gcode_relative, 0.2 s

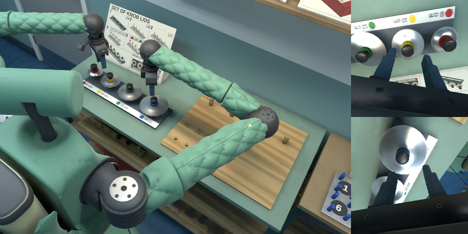R 582 54 184, 0 0 -100, -80 -59 0, 46. L 571 348 189, 0 0 -100, 37 93 0, 46. Base. Camera -149 -531 1124, 54 34 -77, 57 -82 4

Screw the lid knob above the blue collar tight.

T1 G91 G1 X-19.2 Y-6.9 Z6.6 A0.0 B0.0 C5.6 S46.0
T2 G91 G1 X-21.6 Y8.2 Z0.8 A-0.2 B0.0 C6.3 S46.0
